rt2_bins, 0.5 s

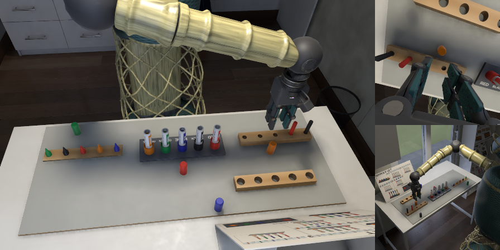R 702 187 130, -1 0 -100, -20 -98 1, 32. Camera 1170 -268 781, -61 22 -76, 32 95 2

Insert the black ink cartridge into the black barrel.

0 143 213 118 128 128 128 182
